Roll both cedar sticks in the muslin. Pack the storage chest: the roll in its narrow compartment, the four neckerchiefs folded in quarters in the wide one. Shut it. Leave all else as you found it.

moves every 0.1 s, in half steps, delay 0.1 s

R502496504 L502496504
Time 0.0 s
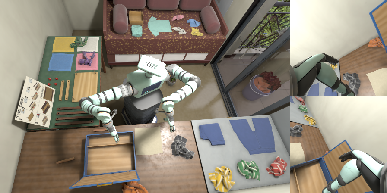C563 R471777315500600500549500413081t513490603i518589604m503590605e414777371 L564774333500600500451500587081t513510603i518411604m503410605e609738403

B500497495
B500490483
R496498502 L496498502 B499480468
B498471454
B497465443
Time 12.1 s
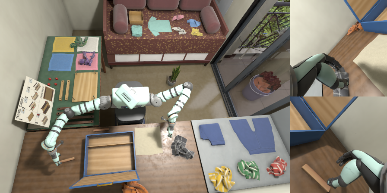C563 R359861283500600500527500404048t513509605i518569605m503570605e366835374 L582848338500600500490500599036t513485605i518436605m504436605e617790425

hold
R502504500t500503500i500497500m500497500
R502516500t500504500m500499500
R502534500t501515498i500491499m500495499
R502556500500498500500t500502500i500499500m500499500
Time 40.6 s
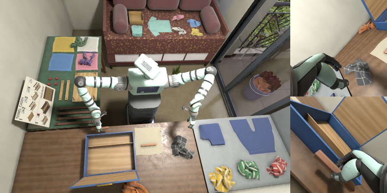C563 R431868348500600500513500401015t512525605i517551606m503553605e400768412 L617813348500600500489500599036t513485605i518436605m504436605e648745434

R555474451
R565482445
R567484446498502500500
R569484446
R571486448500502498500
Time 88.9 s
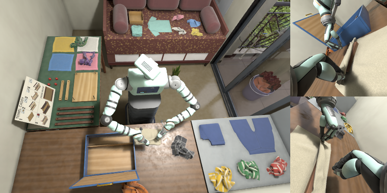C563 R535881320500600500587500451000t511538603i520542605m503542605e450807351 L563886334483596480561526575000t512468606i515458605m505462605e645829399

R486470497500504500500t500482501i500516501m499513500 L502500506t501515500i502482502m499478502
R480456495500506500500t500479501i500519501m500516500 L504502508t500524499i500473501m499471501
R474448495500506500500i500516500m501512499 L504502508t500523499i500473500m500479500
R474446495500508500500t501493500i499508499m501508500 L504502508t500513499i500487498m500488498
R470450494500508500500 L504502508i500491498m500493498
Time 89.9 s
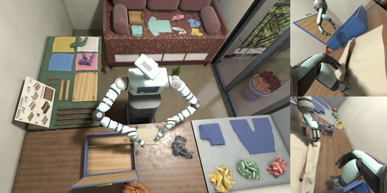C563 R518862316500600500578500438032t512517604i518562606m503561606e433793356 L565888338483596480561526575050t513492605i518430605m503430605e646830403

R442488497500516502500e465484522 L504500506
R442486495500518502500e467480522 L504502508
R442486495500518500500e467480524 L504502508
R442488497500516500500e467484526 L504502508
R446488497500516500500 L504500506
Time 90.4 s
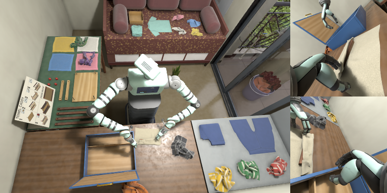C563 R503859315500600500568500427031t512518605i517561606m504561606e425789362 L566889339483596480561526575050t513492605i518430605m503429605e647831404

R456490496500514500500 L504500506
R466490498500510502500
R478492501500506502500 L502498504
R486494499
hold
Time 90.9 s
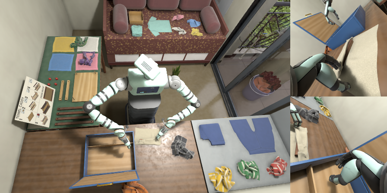C563 R492857314500600500559500419031t512518605i517561606m504561606e418786368 L567890340483597480561526575050t513492605i518430605m503429605e647831405

hold
hold
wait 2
R502498504
hold
hold
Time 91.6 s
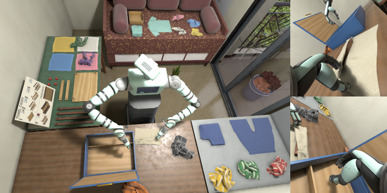C563 R491857314500600500559500419031t512518605i517561606m504561606e418786368 L567890340483597480561526575050t513492605i518430605m503429605e647831405

L494498502
L486498501
L480498499
L474498499
L470498500
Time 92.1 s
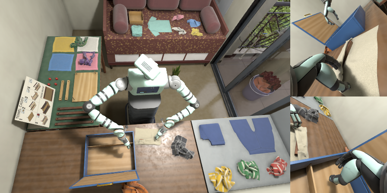C563 R491857314500600500559500419031t512518605i517561606m504561606e418786368 L563890340483597480561526575050t513492605i518430605m503429605e645833403

L468498500
L470498498
L470498498
L470496500
L470496500
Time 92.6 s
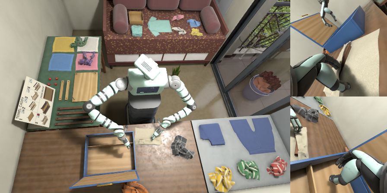C563 R491857314500600500559500419031t512518605i517561606m504561606e418786368 L555890339483597480561526575050t513492605i518430605m503429605e640837401

L470498500
L470498500e479506483
L472496498e479504483
L472496500
L470498500
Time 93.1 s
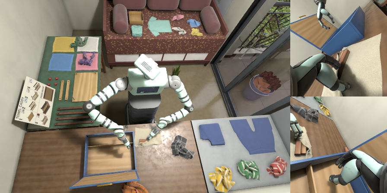C563 R491857314500600500559500419031t512518605i517561606m504561606e418786368 L546890339483597480561526575050t513492605i518430605m503429605e634840398

L472498500
L476496501
L480496501
L486498501
L492498502
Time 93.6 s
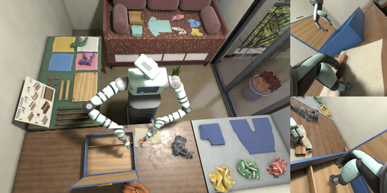C563 R491857314500600500559500419031t512518605i517561606m504561606e418786368 L540890338483597480561526575050t513492605i518430605m503429605e628844396

hold
hold
hold
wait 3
L502488504t500495500i500505500m500504500
L504476508t500490500i500510500m500510500
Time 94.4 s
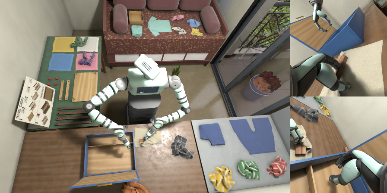C563 R491857314500600500559500419031t512518605i517561606m504561606e418786368 L539890339483597480561526575049t513492605i518431605m503430605e628844395

L507466512t500488500i500512500m500512500
L513460513500500498500t500498500i500501500m500501500
L523462513506494496500t500493499i500504500m500501500
L531470514510488495500t500497500m500503500
L535474514512488493500t500498500i500503500m500502500
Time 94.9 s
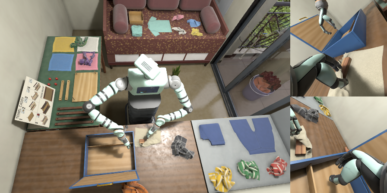C563 R491857314500600500559500419031t512518605i517561606m504561606e418786368 L544881342487598483558522578028t513480604i518441605m503439605e632840396

L539474514512486493500t500493499i500506499m500504500
L539476514510486493500t500499500i500501500m500501500e522476495
L539476512510486493500t500495499i500503499m500502499e520474493
L539476512512486493500t500502500i500498500m500501500
R502496502500502500500 L539476512513486491500
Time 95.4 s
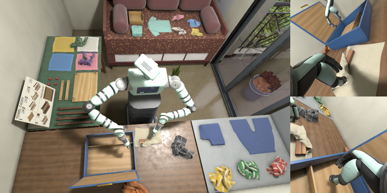C563 R491857314500600500559500419031t512518605i517561606m504561606e418786368 L554875345494599492549510586021t513476604i518445605m504442605e637835395

L533480512510490493500
R500498502500500500500 L526484509508492494500
L518488507506494496500
L510490505504496498500
L506494502
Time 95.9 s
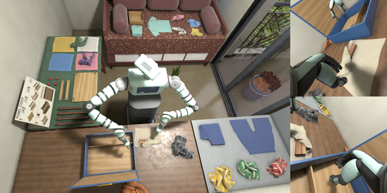C563 R491858314500600500559500419031t512518605i517561606m504561606e418786368 L562871347500600500542500591024t513479604i518442605m504442605e642830395

hold
hold
L496502500500506500500
L494504498498516500500
L490508495498526502500
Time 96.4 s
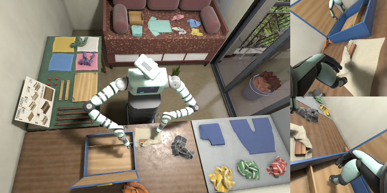C563 R491858314500600500559500419031t512518605i517561606m504561606e418786368 L561872347500600500545500589024t513479604i518442605m504442605e642830395

L488512493498532504500
L486514493498536504500
L486514493498536504500
L486512493498536504500
L486512491498536504500
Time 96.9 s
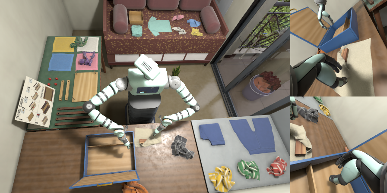C563 R491858314500600500559500419031t512518605i517561606m504561606e418786368 L558876345497600498571503571024t513479604i518442605m504442605e642827393

L488514491498536502500
L488512493496536502500
L486512493496534504500
L486514493498534504500
L486516493498536504500
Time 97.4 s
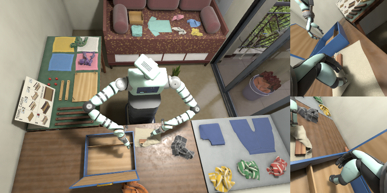C563 R491858314500600500559500419031t512518605i517561606m504561606e418786368 L554880342494600497590507543024t513479604i518442605m504442605e640823388

L488518491498536502500
L490528493498532502500
L492536498500528500500
L496534500500518500500
L500528502
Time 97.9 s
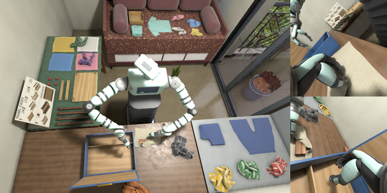C563 R491858314500600500559500419031t512518605i517561606m504561606e418786368 L551890340491600499599509513024t513479604i518442605m504442605e633825383

L502520502
L502510502
L500504502
L500500502
hold
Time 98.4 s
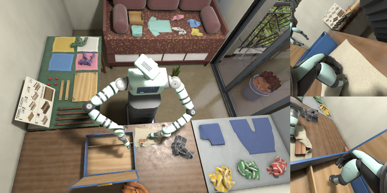C563 R491858314500600500559500419031t512518605i517561606m504561606e418786368 L551893340491600499599509513024t513479604i518442605m504442605e632827383

hold
hold
hold
L500500502
Lt500501501
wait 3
L504500502t500497500i500501500m500503500
Lt500494500i500503500m500505500
L504500504
L504500504t500495500i500504500m500505500
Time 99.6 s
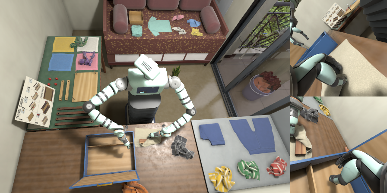C563 R491858314500600500559500419031t512518605i517561606m504561606e418786368 L551893340491600499599509513018t513476605i518444605m504446605e633827383

L504500502t500495500i500503500m500505500
L504500502t500495500i500504500m500505500
L504500502t500495500i500504500m500505500
L504500504t500495500i500504500m500505500
L504500504t500495500i500504500m500505500
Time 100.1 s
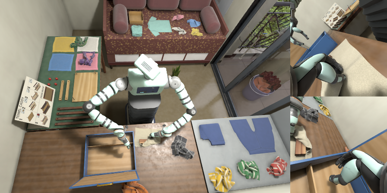C563 R491858314500600500559500419031t512518605i517561606m504561606e418786368 L552893340491600499599509513005t513469605i518450605m504453605e633827384

L504500502t500495500i500504500m500505500
Lt500494500i500504501m500505500
L502500502t500494499i500504500m500506499
Li500506499m500505499
Li500507498
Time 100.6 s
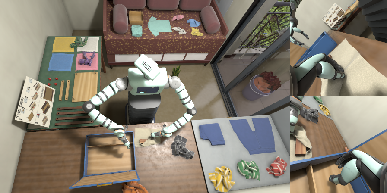C563 R491858314500600500559500419031t512518605i517561606m504561606e418786368 L553893340491600499599509513000t513463605i518455606m503459606e634827384

Lt500496499
hold
L500498502t500496499i500501499
L504492502t501491497i499506498m500504498
L506482500t502484494i498511496m501506497
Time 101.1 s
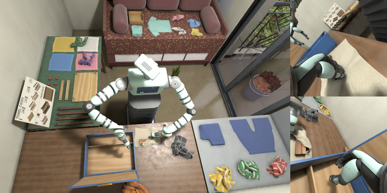C563 R491858314500600500559500419031t512518605i517561606m504561606e418786368 L553893340491600499599509513000t512463605i518456606m503461606e634827384

L508476500t502481493i498513495m501506497
L508478502t502482493i499514494
L504486502
hold
Lt501501499i503503499m500495500
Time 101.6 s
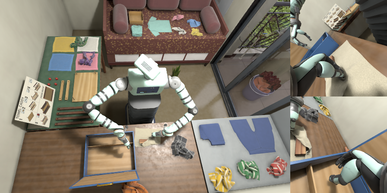C563 R491858314500600500559500419031t512518605i517561606m504561606e418786368 L555889340491600499599509513000t512462605i514456606m504463605e636824384

hold
hold
Lt501493497i500508497m500500499
Lt500495498i499506498m500501500
Lt500496499i499505499m500500501
L500492500500502498500t500501500i499500500m500496501
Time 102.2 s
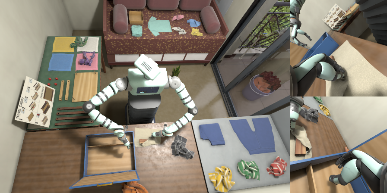C563 R491858314500600500559500419031t512518605i517561606m504561606e418786368 L554889340491600499599509513000t513463604i518457606m504460604e636824384

L498486500500504494500t500511501i500490501m500489502
L496480498501508490500t500517500i501488500m500485501
L494476496501510488500t500516500i501484500m500485500
L495480490501506490500i500491498m500489499
L495488484t500504500i500493499
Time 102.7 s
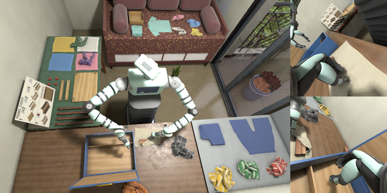C563 R491858314500600500559500419031t512518605i517561606m504561606e418786368 L554886339498600500600502508018t512477605i518447607m504446606e634821380

L493492480500502498500
R502496502 L493494478i500498500
L493498478
L493498478
L495502482
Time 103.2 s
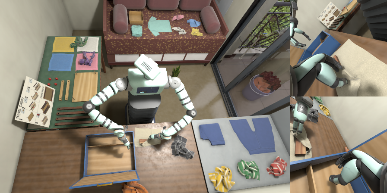C563 R491857314500600500559500419031t512518605i517561606m504561606e418786368 L552885333500600500600500506029t512481605i518440606m504440605e629820376

L497508490
L500512496
L500512500
L500510502
L502506502
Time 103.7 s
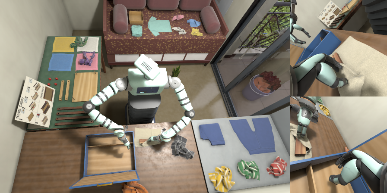C563 R491857314500600500559500419031t512518605i517561606m504561606e418786368 L551888330500600500600500506029t512481605i518440606m504440605e626822376

hold
hold
hold
L502500502
hold
L500502502t500500499
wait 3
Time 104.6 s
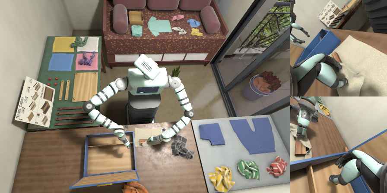C563 R491857314500600500559500419031t512518605i517561606m504561606e418786368 L551889330500600500600500506028t513481604i518440605m504440605e626823376

Lt500500501i499500500
Lt500501501
Lt500497500i500503500m500501500
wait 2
Lt500501500i500501500
hold
Lt500501500
L504500502t500497499i500502499m500501500
Lt501491499i500506499m500503500
L504502502t501486497i500509498m500505499
Lt501487497i500509498m500505499
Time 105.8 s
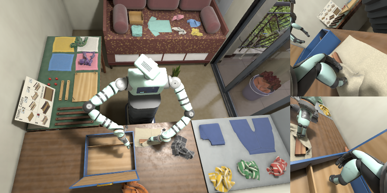C563 R491857314500600500559500419031t512518605i517561606m504561606e418786368 L551889330500600500600500506021t513477604i518444605m504442605e626823376

L504500502t501490497i500507498m500505499
L504500502t501494498i500505499m500504500
L504500502t500496499i500504499m500503500
L504500502t500496499m500503500
L504502502t500495499i499504499
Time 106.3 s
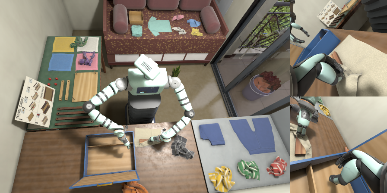C563 R491857314500600500559500419031t512518605i517561606m504561606e418786368 L552889330500600500600500506000t514464601i518454603m504450603e626823376

L504502502i499505499m500502500
L506500502t500494498m500502500
Li500506499m500503500
L504502502t501493498i500507498
Lm500502500
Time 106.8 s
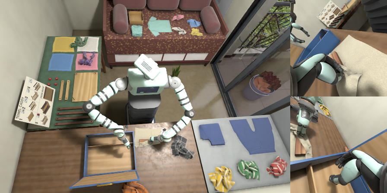C563 R491857314500600500559500419031t512518605i517561606m504561606e418786368 L552889330500600500600500506000t513464602i517454604m504452603e627823376

Lt501492497i500507498m500502500
Lt501491497
Lm500502500
Li499508497
Lt501491496m500502499
Lt501490496
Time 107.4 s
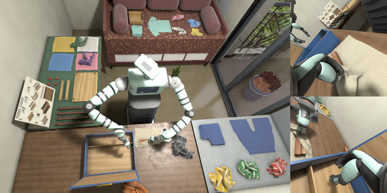C563 R491857314500600500559500419031t512518605i517561606m504561606e418786368 L552889330500600500600500506000t513464602i518455604m504455604e627823376

L506500500i499508497
L510496501
L512490503i499509497
L516486505
L520488505m500502499
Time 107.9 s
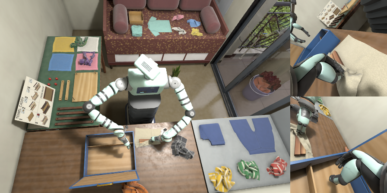C563 R491858314500600500559500419031t512518605i517561606m504561606e418786368 L554888330500600500600500507000t512463602i518455605m504455603e628822377

L522492505
L522496505
L522496503
L522496503
L522496505
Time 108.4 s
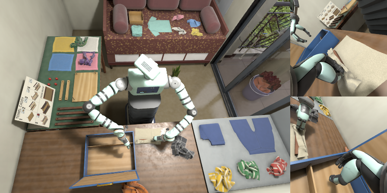C563 R491857314500600500559500419031t512518605i517561606m504561606e418786368 L560887331500600500600500506000t512464602i518456605m503455603e633821380

L518496505
L514496503
L510498503
L508498502
hold
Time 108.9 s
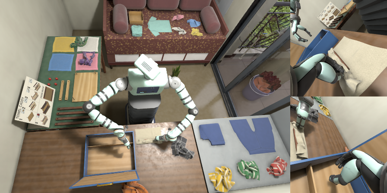C563 R491857314500600500559500419031t512518605i517561606m504561606e418786368 L564887331500600500600500506000t512464602i518456605m503455603e635821381

hold
hold
hold
R514498507502504502500t500496500i500504500m500504500
R530500510506510502500t500490500i500509500m500510500
R543502512508516504500i500509500
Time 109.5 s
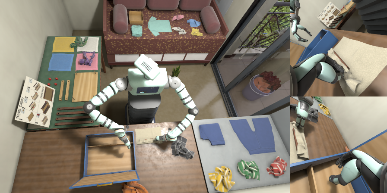C563 R493858314499600501557502418035t512516605i517563606m504563606e419786367 L565887331500600500600500506000t512464602i518456605m503455603e635821381

R555506517512520507500
R561506519512522507500
R563504517512524505500
R561506517512522505500
R561506519512522507500
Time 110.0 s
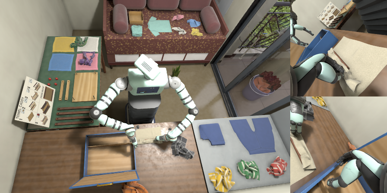C563 R511860319495599514537515408050t512508605i517571606m504571606e436790355 L565887331500600500600500506000t512464602i518456605m503455603e635821381

R557512521512522507500
R551520521512520505500
R547530521512518503500
R543536522512516503500
R539538524512516503500
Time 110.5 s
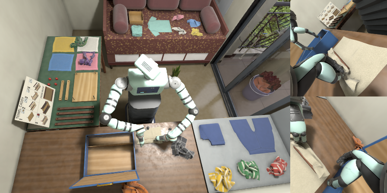C563 R525868325495596527518528406051t512508605i517571606m504571606e453794348 L565887331500600500600500506000t512463602i518456605m503455603e635820381

R535540522512516503500
R525546515508510500500
R513550511504504500500
R504546506
R500538504
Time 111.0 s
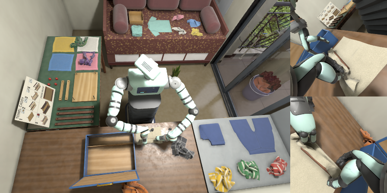C563 R531881328496594535510535407051t512508605i517571606m504571606e462803347 L565887331500600500600500506000t512463602i518456605m503455603e635820381

R498526504
R500516504
R500506502
hold
hold
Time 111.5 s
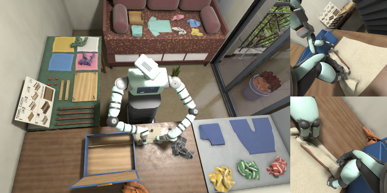C563 R531886329496594534510535407051t512508605i517571606m504571606e462806348 L565887331500600500600500506000t512463602i518456605m503455603e635821381

hold
hold
R498496500
hold
R498496502
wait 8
R498498504
R498498508
R497498514e502494498
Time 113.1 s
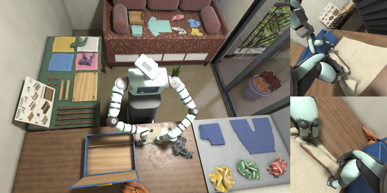C563 R530886329496594534510535407051t512508605i517571606m504571606e462806348 L565887331500600500600500506000t512463602i518456605m503455603e635821381

R497498516
R497496518
R497496518
R499498518
R499498516
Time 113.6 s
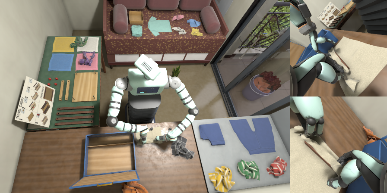C563 R530885332496594534510534407051t512508605i517571606m504571606e461805348 L565887331500600500600500506000t512463602i518456605m503455603e635821381

R497498514
R497498512
R497496510
hold
R500498504
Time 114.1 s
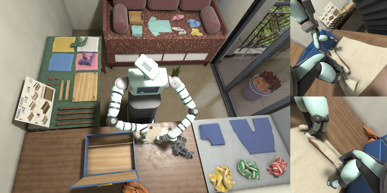C563 R530886336496594534510534407051t512508605i517571606m504571606e461805348 L565887331500600500600500506000t512463602i518456605m503455603e635821381

hold
hold
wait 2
R498496506
R497496510
R497496516
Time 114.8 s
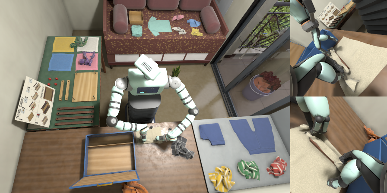C563 R530886336496594534510535407051t512508605i517571606m504571606e461805348 L565887331500600500600500506000t512463602i518456605m503455603e635821381

R497498520
R497500520
R497502518
R497506516
R499510512
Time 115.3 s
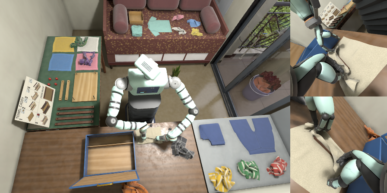C563 R529886341496594534510534407051t512508605i517571606m504571606e460805348 L565887331500600500600500506000t512463602i518456605m503455603e635821381

R500514508
R500514508
R497512516
R497512520
R499508518m500506501
